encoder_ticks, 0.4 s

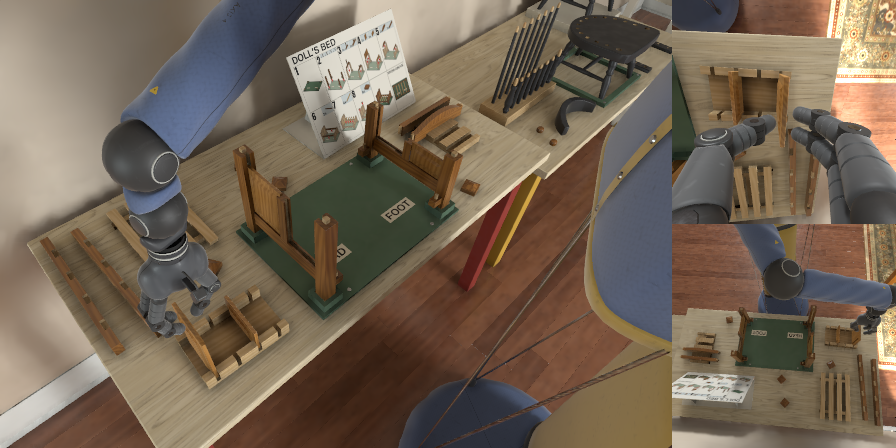R joints 83 -5 -113 76 -62 -4 107, 722 262 944, 5 8 -100, 42 90 10, 21, tips 0 -22 177, 15 21 178, -15 21 178. Torso joints 947. Base. Camera 317 528 1694, 26 -59 -77, -91 -42 2
2994,1992,766,2918,1344,2003,3266,21,0,-22,177,15,21,178,-15,21,178,947,0,0,2048

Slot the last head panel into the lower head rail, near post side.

2968,1982,757,2886,1355,2001,3247,21,0,-22,177,15,21,178,-15,21,178,947,0,0,2048
